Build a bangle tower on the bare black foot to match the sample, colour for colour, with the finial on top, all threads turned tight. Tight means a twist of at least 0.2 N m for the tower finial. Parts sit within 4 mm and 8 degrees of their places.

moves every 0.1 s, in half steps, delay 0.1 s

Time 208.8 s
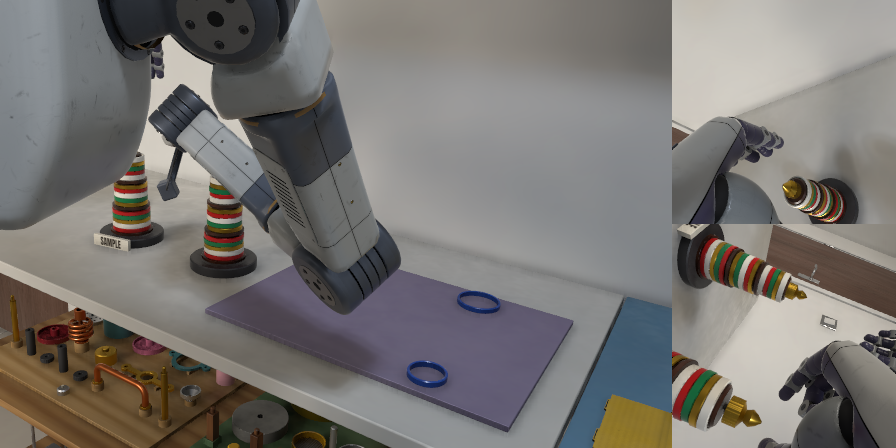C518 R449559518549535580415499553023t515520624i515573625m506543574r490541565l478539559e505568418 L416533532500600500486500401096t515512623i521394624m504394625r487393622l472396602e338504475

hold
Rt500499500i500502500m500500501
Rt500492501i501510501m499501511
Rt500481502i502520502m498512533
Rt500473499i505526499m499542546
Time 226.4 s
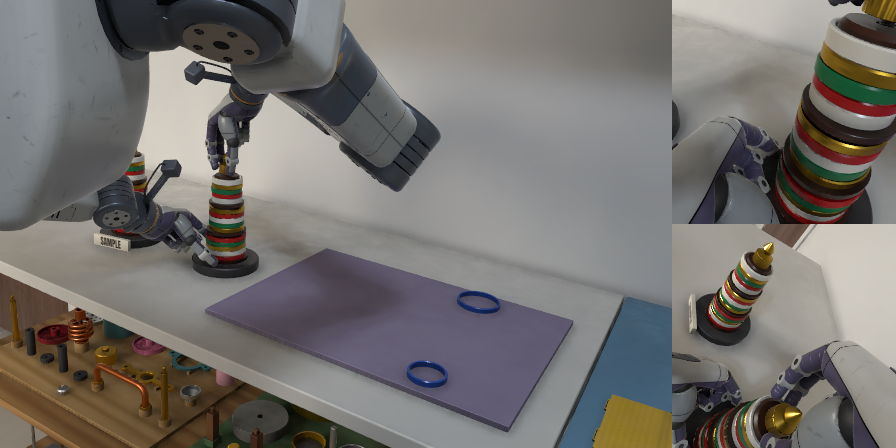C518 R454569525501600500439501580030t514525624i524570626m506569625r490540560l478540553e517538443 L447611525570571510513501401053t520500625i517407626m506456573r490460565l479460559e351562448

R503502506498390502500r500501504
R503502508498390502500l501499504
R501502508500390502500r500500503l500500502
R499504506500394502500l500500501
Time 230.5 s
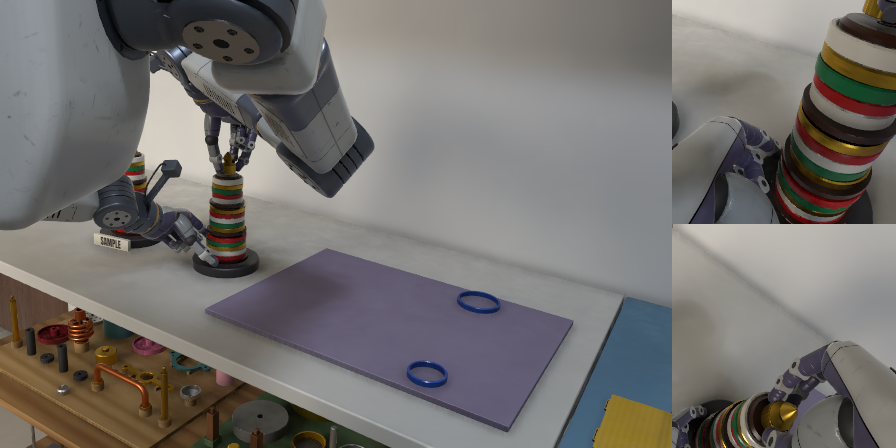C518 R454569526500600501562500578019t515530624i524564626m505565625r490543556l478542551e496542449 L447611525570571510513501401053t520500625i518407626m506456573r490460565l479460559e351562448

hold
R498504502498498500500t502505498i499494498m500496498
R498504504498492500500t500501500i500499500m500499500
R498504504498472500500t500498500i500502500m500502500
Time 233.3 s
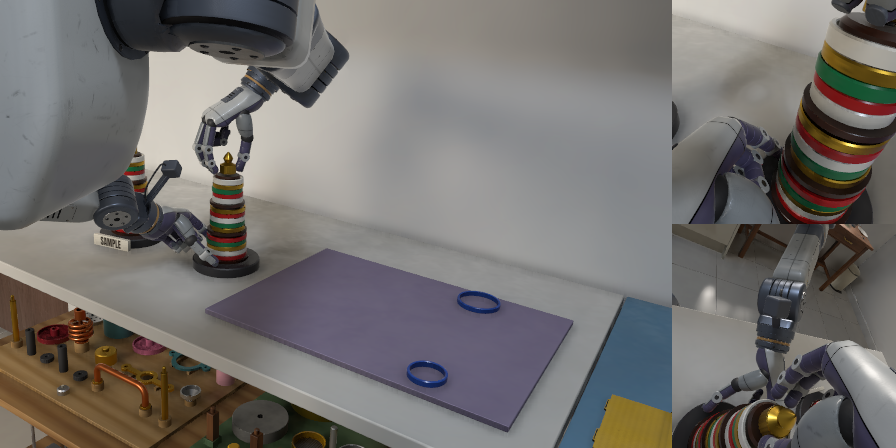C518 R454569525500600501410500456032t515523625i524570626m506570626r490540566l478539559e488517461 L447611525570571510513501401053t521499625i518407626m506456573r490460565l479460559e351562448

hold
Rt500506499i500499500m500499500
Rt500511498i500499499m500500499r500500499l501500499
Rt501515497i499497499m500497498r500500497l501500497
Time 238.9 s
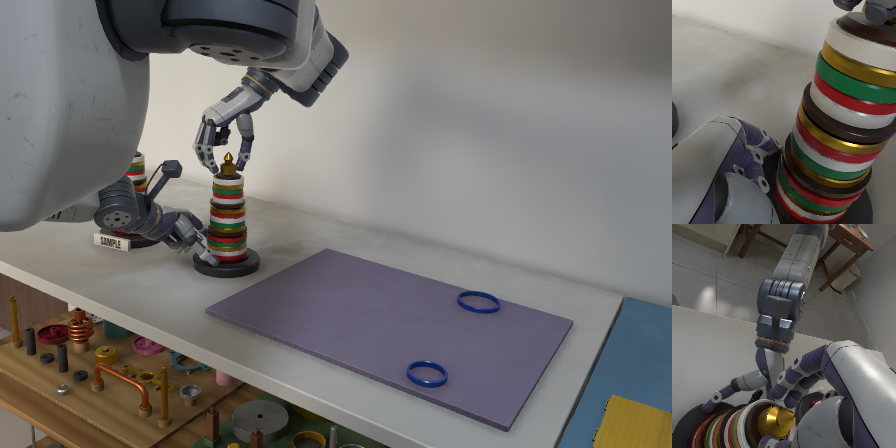C518 R454569526500600501410500456032t514523625i524570625m506569625r490540566l478539559e488516462 L448611525570571510513501401053t521499625i518406626m506456573r490460565l479460559e351562448

Rt500502500i500499500m500499500
Rt500501500i500495500m500495500
hold
Ri500495500m500495500
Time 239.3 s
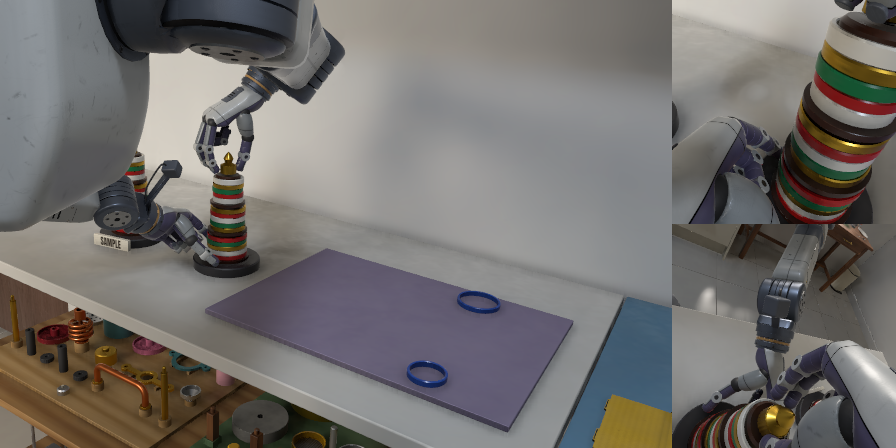C518 R454569526500600500410500456029t514523625i524568625m506568625r490540566l478539559e487516462 L448611525570571510513501401053t521499625i518406626m506456573r490460565l479460559e351562448

Rt501506499i500500499m500500499
Rt501511498i500498499m500499499r500500498l501500498
Rt502516496i499497498m500497498r500500497
Ri499496499l501500497
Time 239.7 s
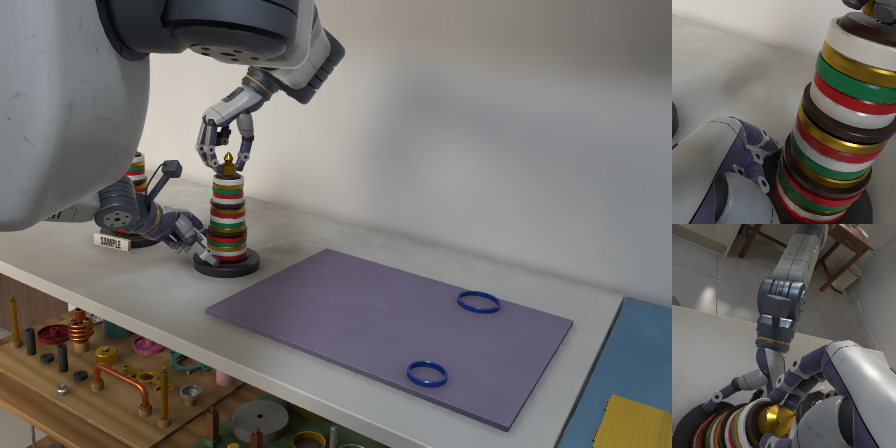C518 R455569526500600500410500456022t514526624i523563624m506563624r490540564l479539558e487515462 L448611525570571510513501401053t521499625i518407626m506456573r490460565l479460559e351562448

Rt502515496i499496499m500496499r500500497 L498528498
Rr500500497l500500498
Rl500500498 L498526498
R498502502500514500500r500500497l500501498
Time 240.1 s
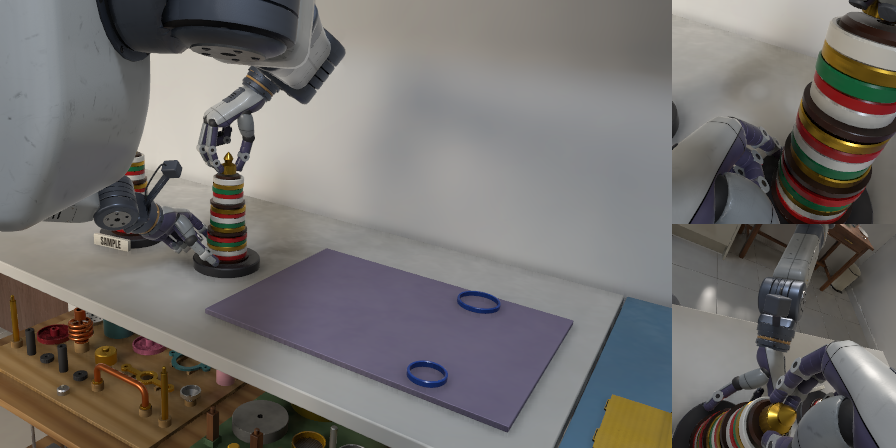C518 R455569526500600500410500456020t514527624i523563624m507562624r491540561l479540556e487515462 L448611525570570510513501401053t521499625i518406626m506456573r490460565l479460559e351562448

R498502502500538500500l500501498
R498502502500566500500r500501497l500501498
R498504502500586502500l500501498e605566449
R498502502500600502500r499501498l500501498
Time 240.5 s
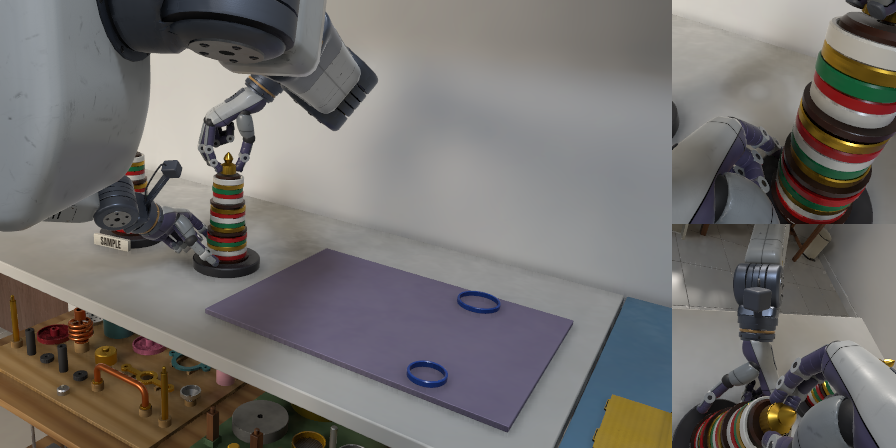C518 R455569526501600500400501492020t514527624i523563624m507562624r491541558l479541553e503526456 L448611525570571510513501401053t521499625i518406626m506456573r490460565l479460559e351562448

R498502502500608502500r499501499
R498504502500612502500
R496504500502610502500e546544452
R496502500502612502500t504513497i500496499r500502499e519544464
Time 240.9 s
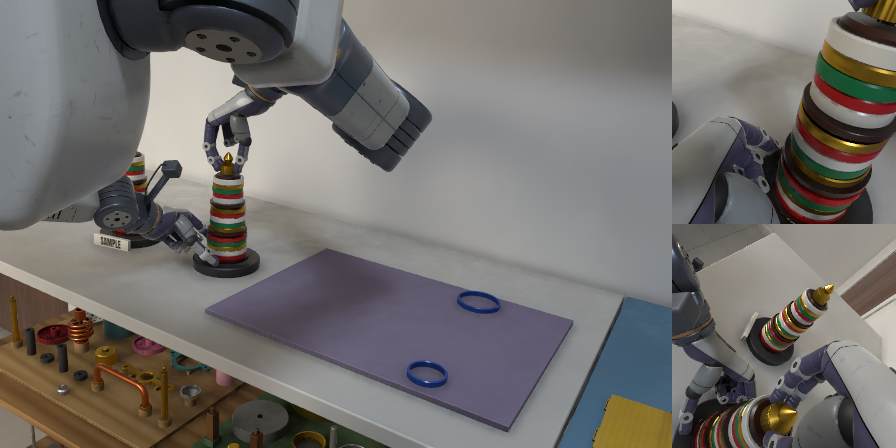C518 R455569526501600500415501553020t513528624i523563624m507563624r490541557l478542551e515533448 L448611525570571510513501401053t521499625i518406626m506456573r490460565l479460559e351562448

R496502502500612502500
R496502502500614502500
R496502502500614500500t505512497m499494498
R496502502500614500500
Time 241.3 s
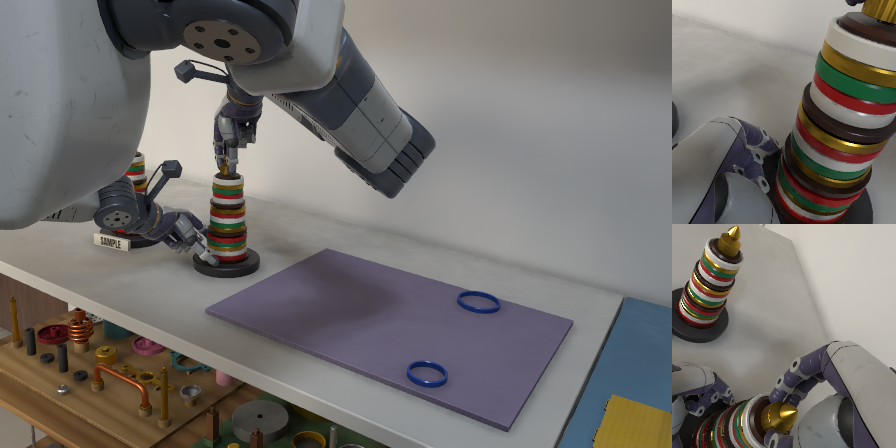C518 R455569526500600500474500597020t513529624i523564625m507564625r490543556l478542551e516540443 L448611525570571510513501401053t521499625i518406626m506456573r490460565l479460559e351562448

R496502504500614500500e427510528
R496502504500606500500
R496502504500588498500e429494530
R496502502500562498500
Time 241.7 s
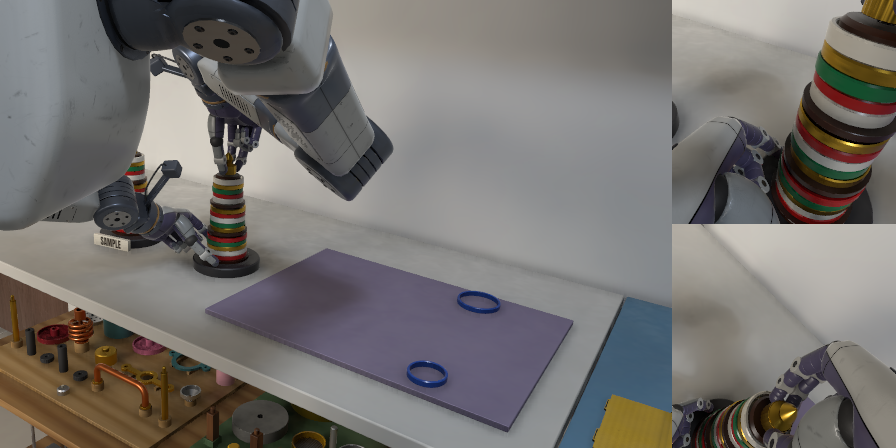C518 R455569526499600500545500589019t514530624i524564625m506564625r490543556l478542551e503542447 L447611525570571510513501401053t521499625i518406626m506456573r490460565l479460559e351562448

R496502502500532498500t505510497i499493498
hold
hold
R500502504
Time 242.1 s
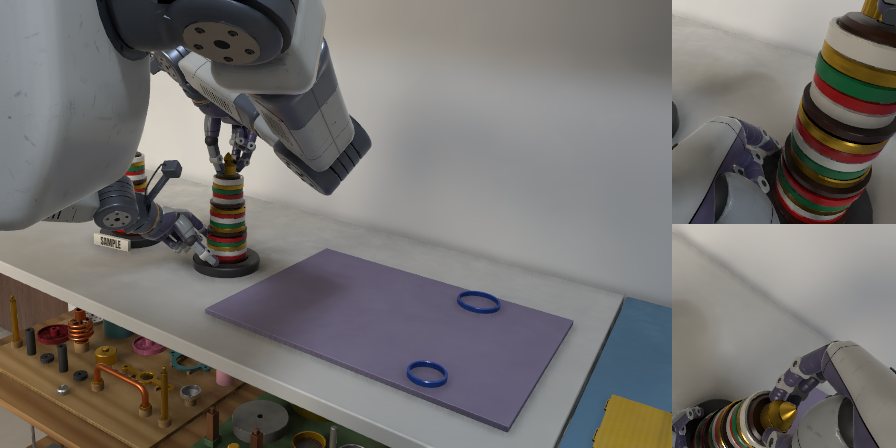C518 R455569526501600501562499578019t515530624i524565625m506564625r490543556l478542551e497542449 L447611525570571510514501401053t521499625i518406626m506456573r490460565l479460559e351562448

hold
R500502504
Rt502510498
R502504504
hold
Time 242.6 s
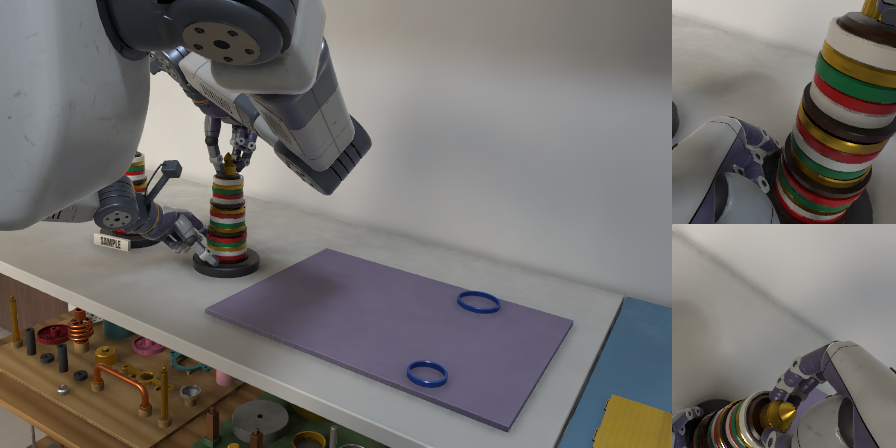C518 R455569526501600501562499579019t515529624i524565625m506563624r490543556l478542551e497542449 L447611525570571510514501401053t521499625i518406626m506456573r490460565l479460559e351562448

hold
R500502504
hold
Rt501506499i499496499m500497499
R496502504500498500500t500501500i500499500m500499500
R496502504500486500500t500498500i500502500m500502500
R496504504498464500500t500496500i500504500m500504500
R497504506498438502500
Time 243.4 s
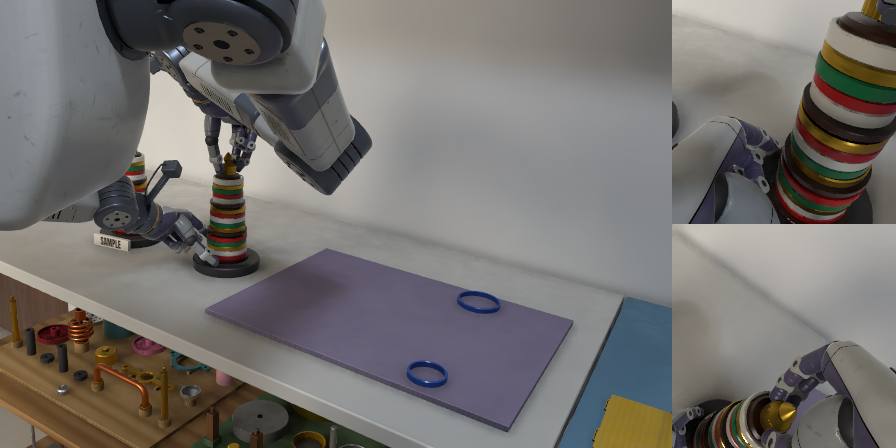C518 R455569526501600501560499580022t515528624i524566625m506565625r490543556l478542551e497542449 L447611525570571510514501401053t521499625i518406626m506456573r490460565l479460559e351562448

R500504504498414502500
R502504504500396502500i500499500e581490473
R504502504500390500500m500499499
R504502504500388502500
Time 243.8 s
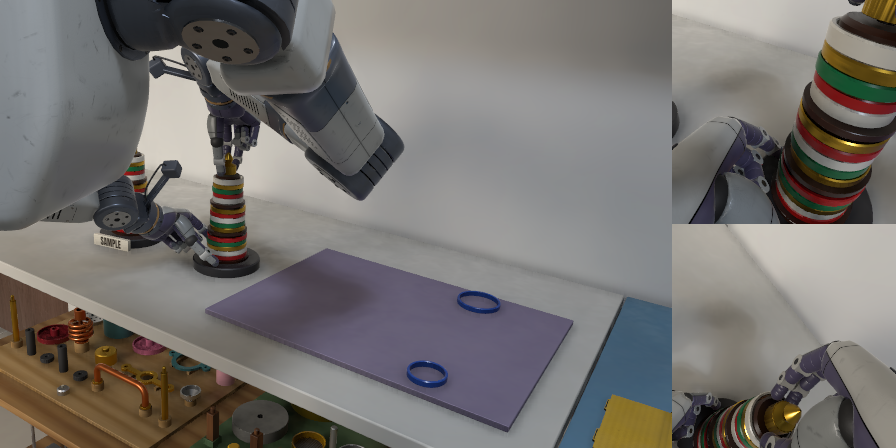C518 R454569526501600499511501599028t515525624i524569625m506568625r490543556l478542551e509542445 L447611525570570510514501401053t521499625i518406626m506456573r490460565l479460559e351562448

R502502504500390502500 L498526500
R503502506500392502500m500499500
R503500506500394502500m500500501r500499501l500500501
R503502506500392502500t500499500i500501500m500501501r500498504
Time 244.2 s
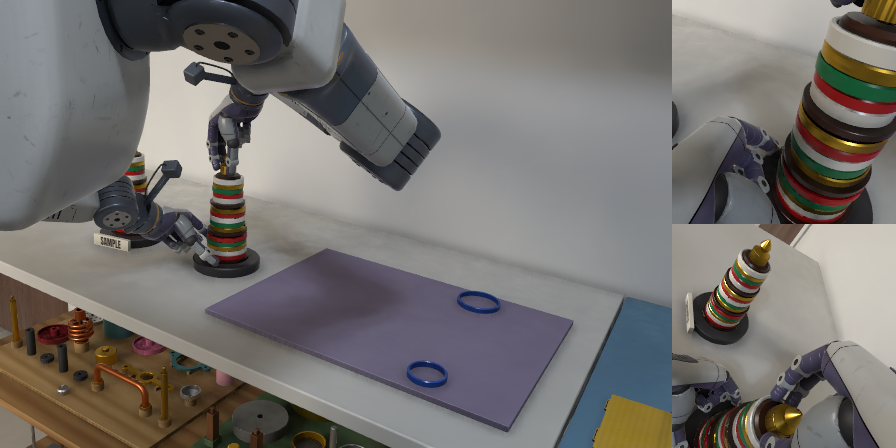C518 R454569525502600500434501575027t515525624i524568625m506568624r490543556l478542551e517535445 L447611525570570510514501401053t521499625i518406626m506456573r490460565l479460559e351562448

R501502506500390502500m500502500r500499503l501498505
R501504506500390502500r500498504l501498505
R501502506500392502500i500501500m501501500r500499505l500499502
R501502506498398502500l500500502
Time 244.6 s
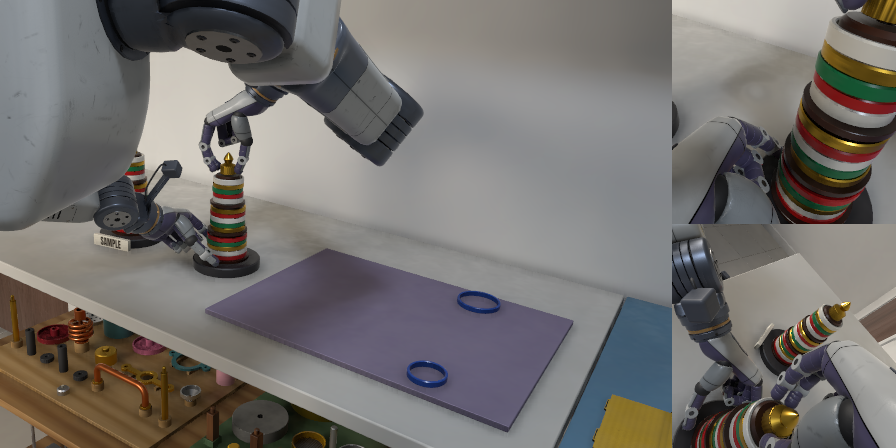C518 R454569526501600500401500511030t515524624i524569625m506569625r490541561l479540556e506528454 L448611525570571510514501401053t521499625i518406626m506456573r490460565l479460559e351562448

R499502506498414500500r500501503
R499502506500434500500r500500502
R502504504500462498500l500500502
hold
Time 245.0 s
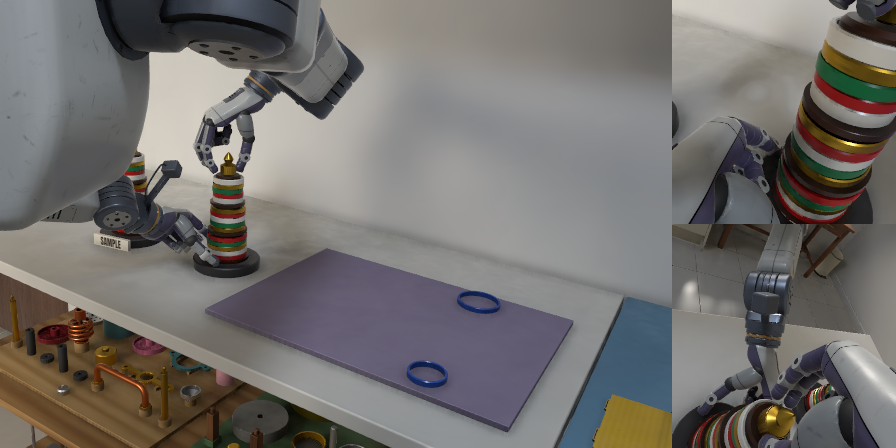C518 R454569526499600500407499463031t515523624i524569625m507570625r490541564l478540557e491518461 L448611525570570511513501401053t521499625i518406626m506456573r490460565l479460559e351562448

R504504504 L498526500
Rt500502500l501499500
hold
Rt500501500
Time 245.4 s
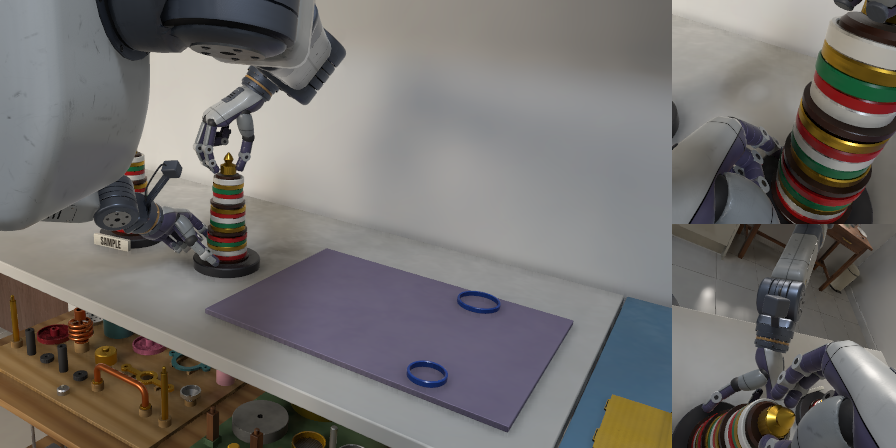C518 R454569526500600500410500456031t515524625i524569625m507570625r490540565l479539559e487516462 L448611525570570511513501401053t521499625i518406626m506456573r490460565l479460559e351562448

hold
R501506506
R503508508
hold
R501504506
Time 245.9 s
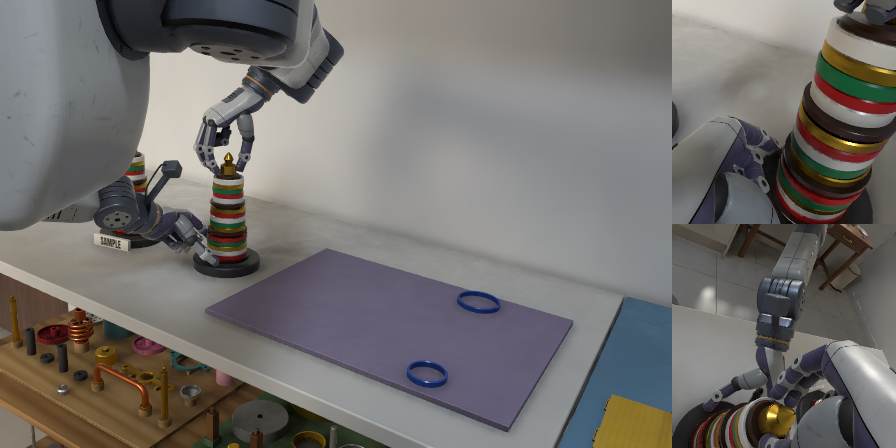C518 R455569526500600500410500456030t515524624i524569625m507570625r490540565l479539559e485515462 L448611525570570511513501401053t521499625i518406626m506456573r490460565l479460559e351562448

Rr500500501l500500501
hold
hold
R504502502
R504502500
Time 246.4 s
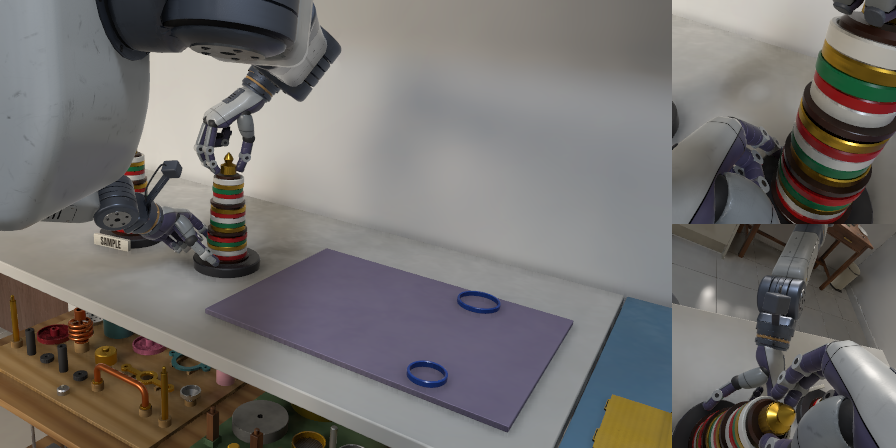C518 R455569526500600500410500456030t515524624i524569625m507570625r490540566l479539560e485515462 L448611525570570511513501401053t521499625i518406626m506456573r490460565l479460559e351562448

hold
hold
hold
Rt500505500i500496500m500496500
hold
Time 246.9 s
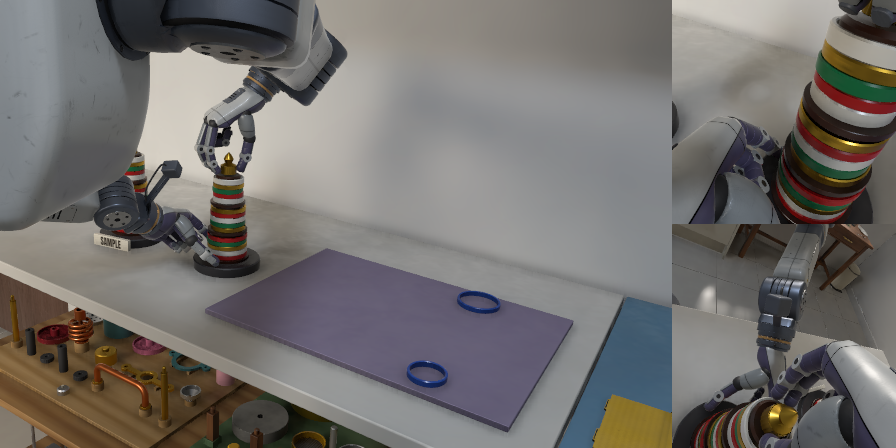C518 R455569526500600500410500456030t515524624i524569625m507569625r490540566l479539560e487516462 L448611525570570511513501401053t521499625i518406626m506456573r490460565l479460559e352562448

Rt500505500m500496500
R502502504t500502499i500501500m499500500
Rt500506499i500499500m500499500r500500499l500500499
Rt501511497i500497499m500497498r500500497l500500497
R499504506500504500500t501515496i499495499m500495498l501500497
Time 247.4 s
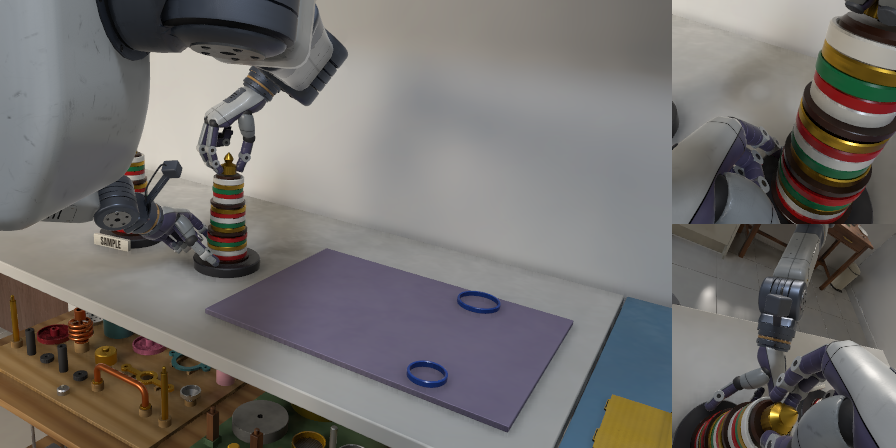C518 R455569526500600500410500456023t515528624i524566625m506566625r490540565l479539559e488516462 L448611525570570511513501401053t521499625i518406626m506456573r490460565l479460559e351562448

R499504506500522500500r500500497
R500502504500546500500t501514496i499496499m499494498r500500497l501501497
R500504504500574502500
R500504504500592502500r500500497l500500498e607562445
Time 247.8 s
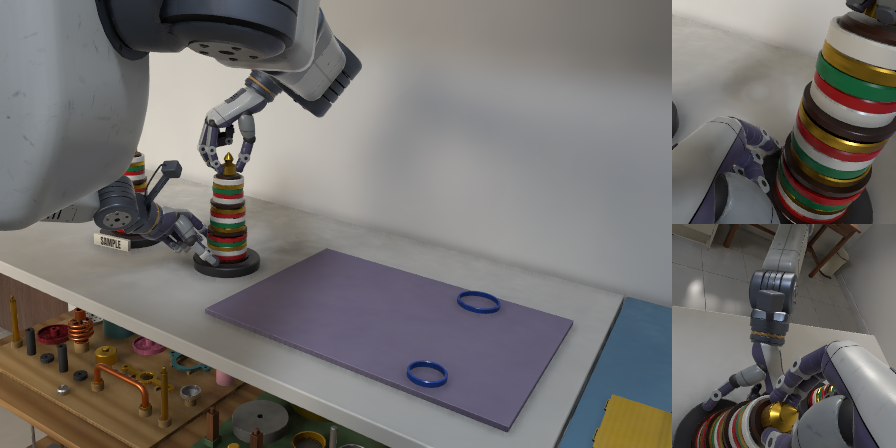C518 R455569526501600500403501475020t515529624i523564624m506565624r490540561l479540555e500524457 L448611525570570511514501401053t521499625i518406626m506456573r490460565l479460559e351562448

R500504504500604502500r500500497l500500498
R500502504500610500500l500500498
R500504504500612502500e561542449
R500504504500610502500t500512497r499501498l500501499e532546457
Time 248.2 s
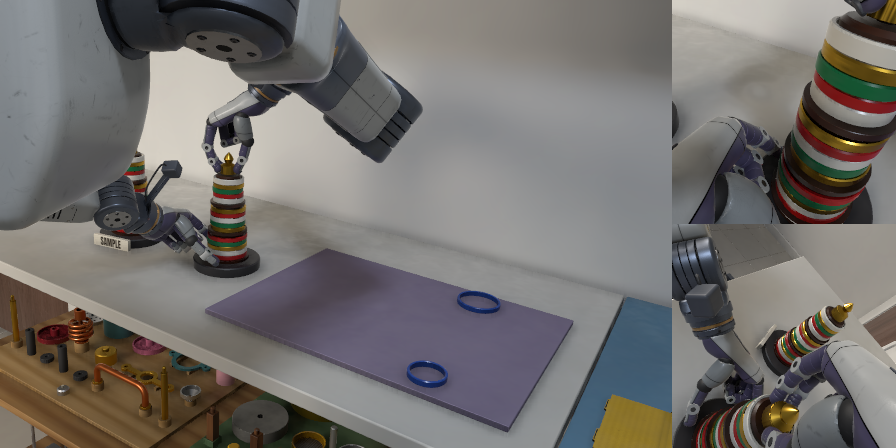C518 R455569526501600500406501535019t516530624i523564624m506565624r491540558l479540553e513531449 L448611525570570510513501401053t521499625i518406626m506456573r490460565l479460559e352562448

R500502504500610502500 L496528500
R502502504500610500500
R502504504500614500500r500502499l500501499
R501504506500614500500
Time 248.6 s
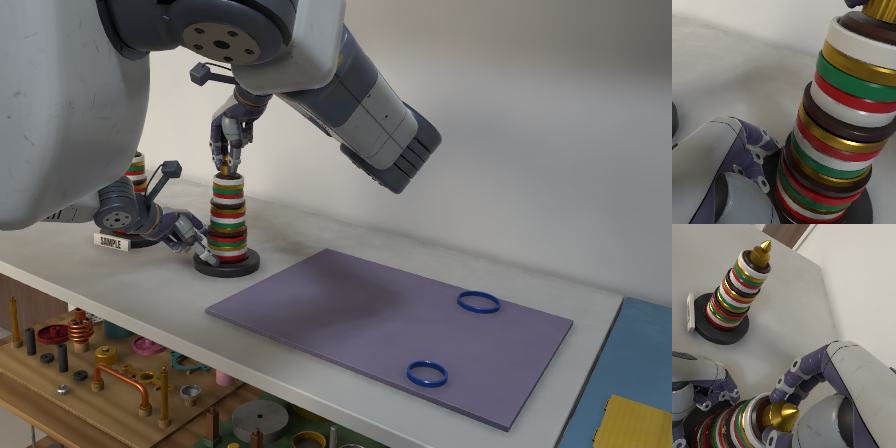C518 R455569526500600500454500589019t515531624i523564625m506566625r490541557l478541552e517539442 L448611525570570511513501401053t522499625i518406626m506456573r490460565l479460559e351562448

R501502506500614500500
R502502504498614500500e421508531
R502502504498600498500
R504502504498578498500
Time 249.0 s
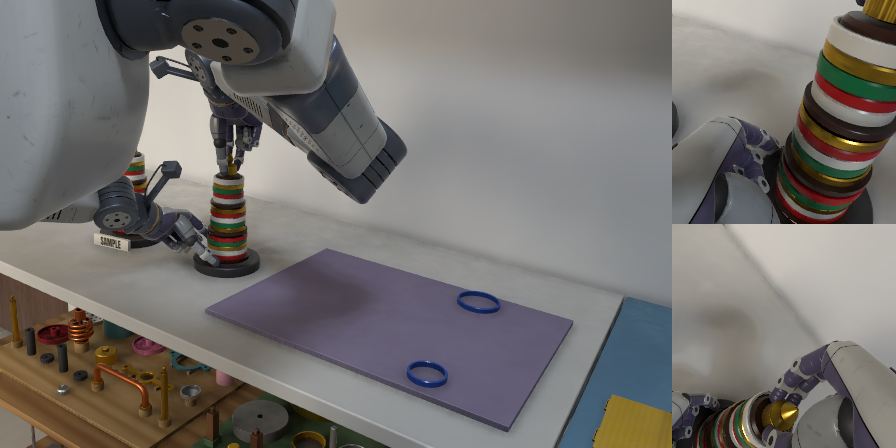C518 R455569526499600500537500593019t515531624i523565625m506566625r490542556l478541551e502543447 L448611525570570511513502401053t522499625i519406626m506456573r490460565l479460559e352562448

R504502502498548498500
R504502502
Rt499511497i500494499m500492498r500501500
hold
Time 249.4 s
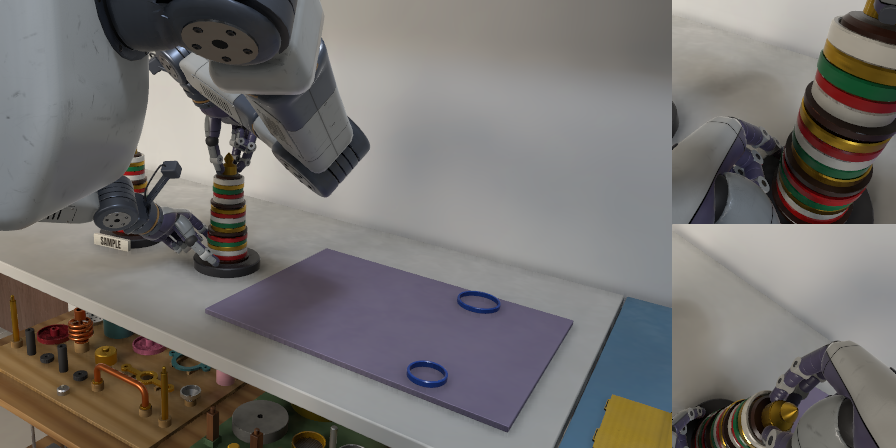C518 R455569526500600500562500578019t516531624i524565625m506566625r490542556l478541551e496542449 L448611525570570511513502401053t522499625i519406626m506456573r490460565l479460559e351562448

hold
R502502504500500500500
hold
hold
hold
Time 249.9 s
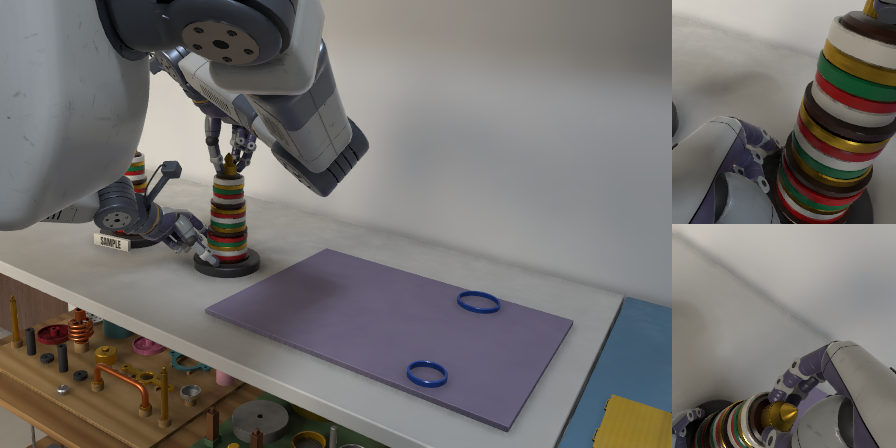C518 R455569526500600501563499578019t516530624i524563625m506565625r490543556l478541551e496542449 L448611525570570511513501401053t522499625i519406626m506456573r490460565l479460559e351562448

R502502504500500500500
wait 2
Rt498512496m500493497
Rt498510497i499496499m500494498
R502504504498498500500t499504499i500498499m500498499
R502504502498494500500t500499500i500501500m500501500
R502504502498476500500t500497500i500503500m500503500
R502504502498454500500t500496500i500505500m500504500
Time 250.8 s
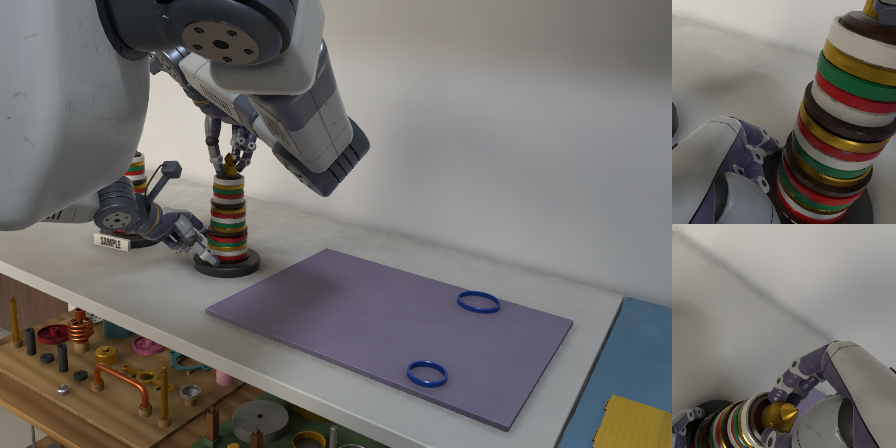C518 R455569526501600500558499582023t515528624i524565625m506567625r490543556l478541551e498543449 L448611525570570510513501401053t522499625i519406626m506456573r490460565l479460559e352562448

R502504504498426502500
R502502504498404502500t500497500r500499501l500499501
R502502504500392502500r500500503l501498503e581486473
R502502504500388502500r500500504l501498505
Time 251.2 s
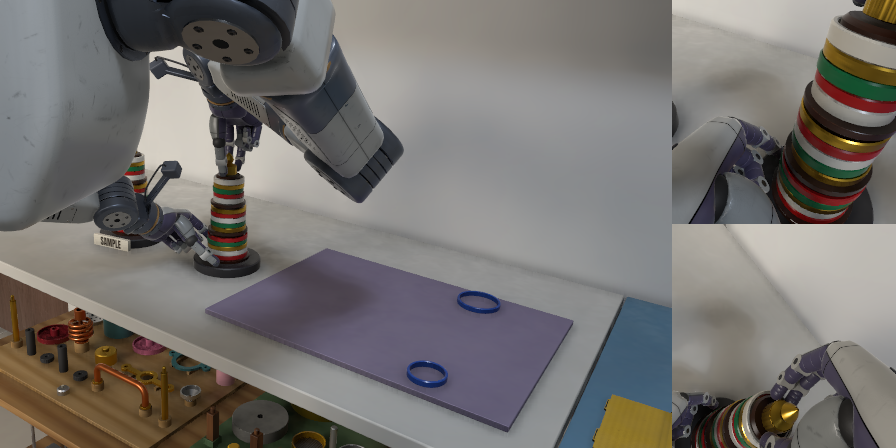C518 R455569526501600499503501600030t515525624i524569625m506570625r490542557l478540552e510542444 L448611525570570510513501401053t522499625i519406626m506456573r490460565l479460559e351562448

R502502504500390502500r500499503l500499503
R501502506500392502500i499501500r500497504l500500502
R499502506500392502500r500498504l500500502
R501502508500392504500r500499505
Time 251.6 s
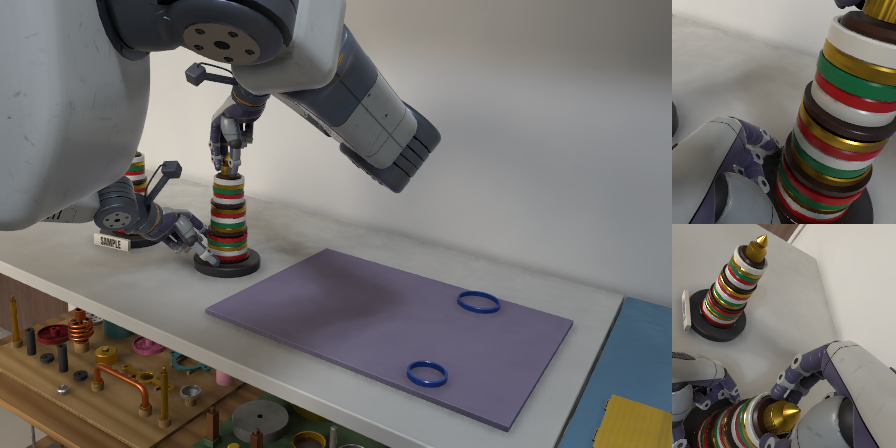C518 R455569526502600500435501576030t515524624i523570625m506570625r490540563l478539556e518536444 L448611525570570511513501401053t522499625i519406626m506456573r490460565l479460559e352562448

R499502506500390504500r500500502l500500502
R501502506500390502500r500500502
R499500506500392502500l501500502
R499502506500398502500
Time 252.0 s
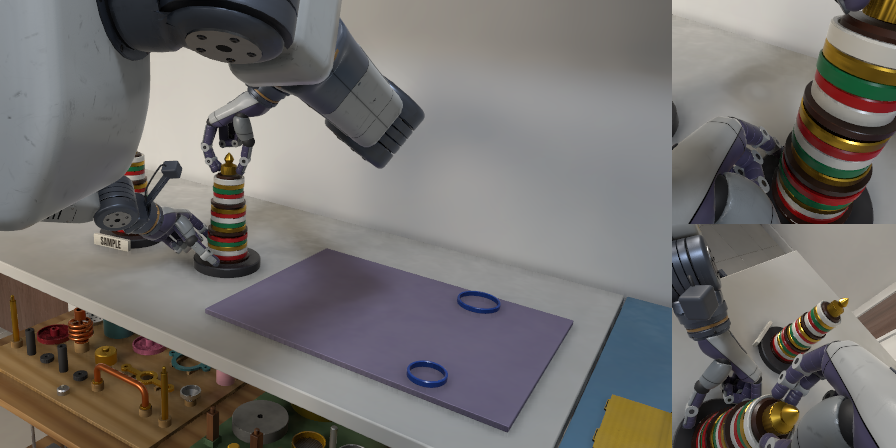C518 R455569526501600500402501522031t515524624i523570625m506570625r490540566l478539558e512532449 L448611525570570511513501401053t522499625i519406626m506456573r490460565l479460559e352562448

R499502506500406500500
R499504506500422500500
R500502504498442500500
R502502504498468498500
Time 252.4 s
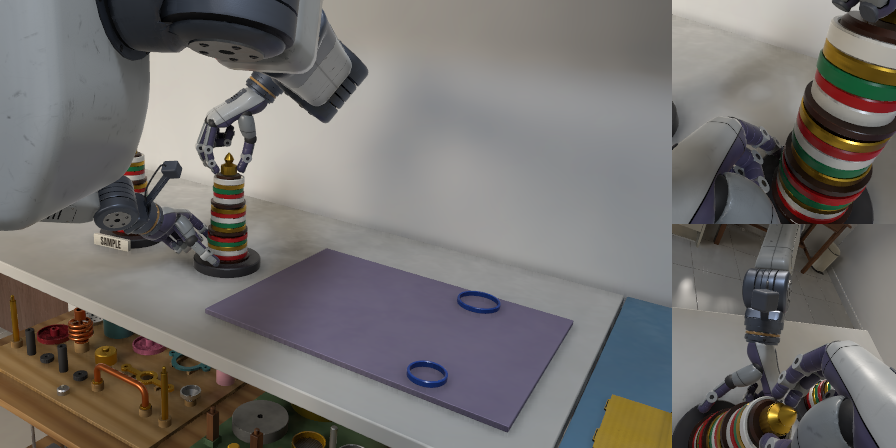C518 R455569526499600500408499461031t515524624i523570625m506570625r490540566l479539559e490518461 L448611525570570511513501401053t522499625i519406626m506456573r490460565l479460559e352562448

R502502504500486498500
hold
hold
Rt500502500i500499500m500498500
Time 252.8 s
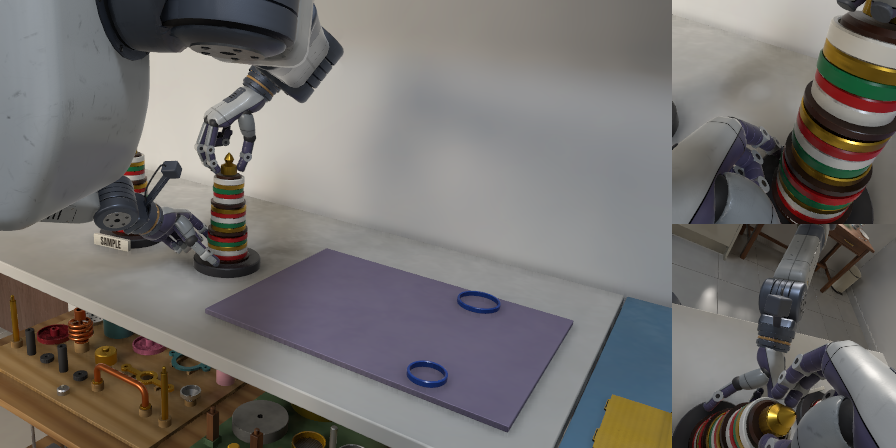C518 R455569526500600501411500455031t515524624i523570625m506570625r490540566l479539559e486515462 L448611525570570511513501401053t522499625i519406626m506456573r490460565l479460559e352562448

Rt500505500i500497500m500495500
hold
Rt500499500i500497501m500495500
Rt500499500i500497501
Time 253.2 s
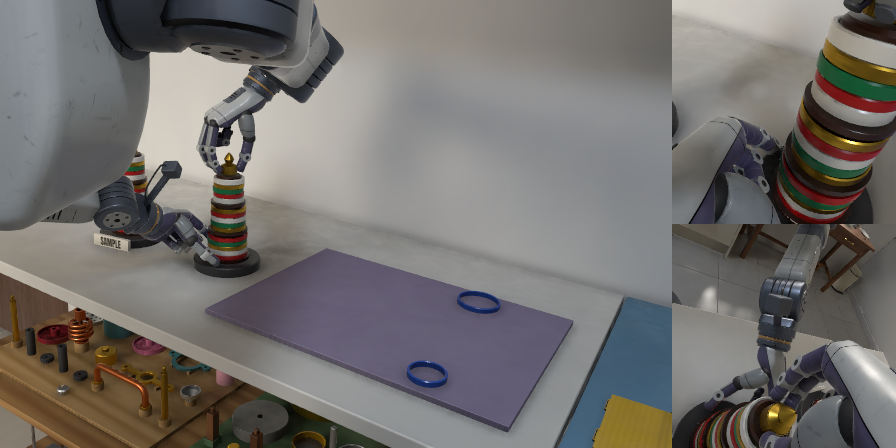C518 R455569526500600501411500455026t515526625i523567625m506566625r490540566l479539559e486515462 L448611525570570511513502401053t522499625i519406626m506456573r490460565l479460559e352562448

Rt500502500i500501500m501500500
Rt500509499i500498499m500498499r500500499
Rt501514497i500496498m500495498r500500497l500500498
Rt501517495i500494498m500493497
Rr500500497l501500497
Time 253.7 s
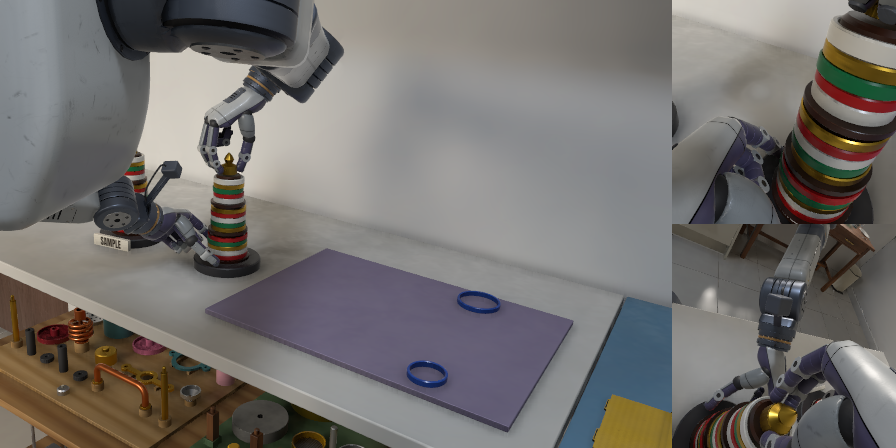C518 R455569526500600501411500455021t515527625i523564624m506563625r490540564l479539558e486515462 L448611525570570511513501401053t522499625i519406626m506456573r490460565l479460559e351562448

Rt501515496i499496499r500500497
R498504504498516500500r500500497l501501498
R498502504498538500500r500500497l500500498
R500502504500564500500r500500497l500500498
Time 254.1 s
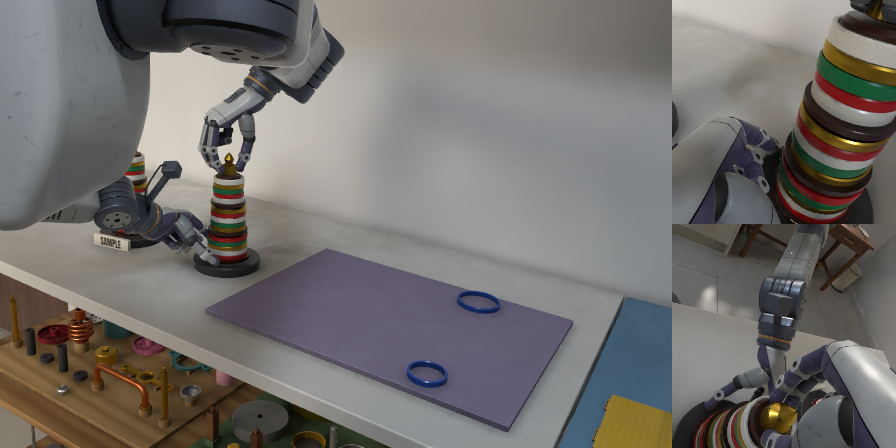C518 R455569526500600500409501458020t515528624i523563624m507563625r490540561l479540556e488516462 L448611525570570511513502401053t522499625i519406626m506456573r490460565l479460559e352562448

R500504504500584502500e611570447
R500504502500598502500r500501498l500501498
R500504502500606502500
R500504504500610500500
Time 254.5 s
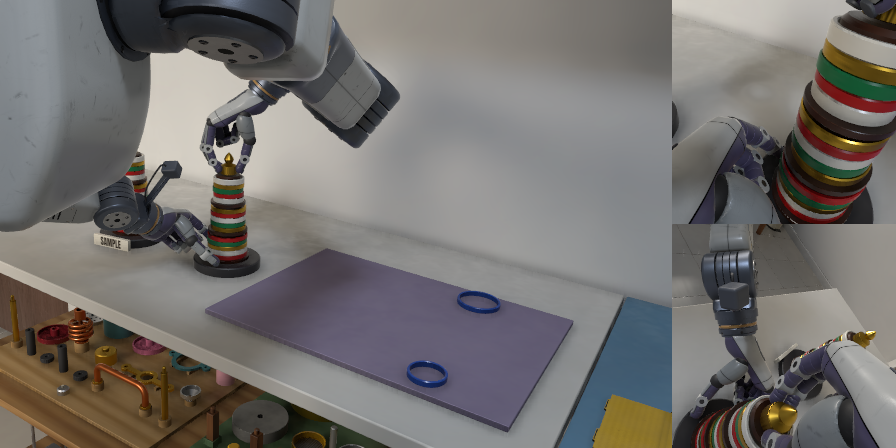C518 R455569526501600500401501517020t514528624i523563624m507564625r491540558l479540553e511531450 L448611525570570511513501401053t522499625i519406626m506456573r490460565l479460559e351562448

R500504504500610502500t503515496m499492497r499501498l500501499e544546452
R500504504500610502500
R500504504500612500500e498540476
R500504504500614498500t503514496r500502499l500501499
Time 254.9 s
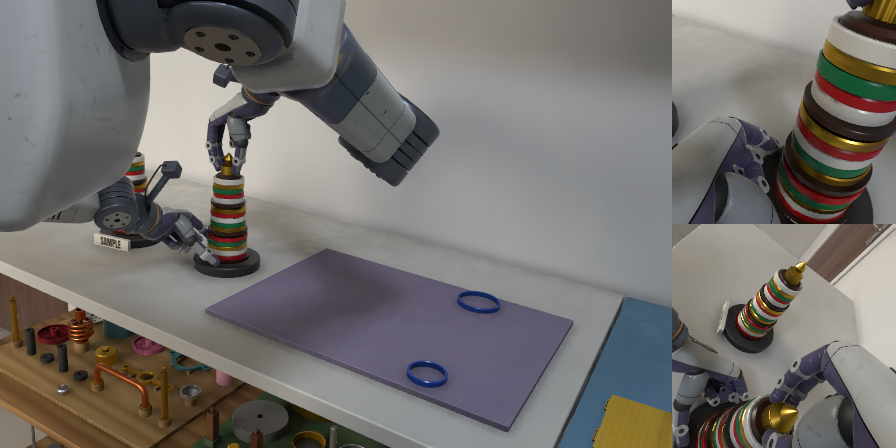C518 R455569526500600500431500573020t514528624i523563624m506564625r490541557l478541552e517537444 L448611525570570511513501401053t522499625i519406626m506456573r490460565l479460559e351562448

R500504504500616498500
R500504504500614500500
R500504504500616500500e427510528
R500502504498610498500
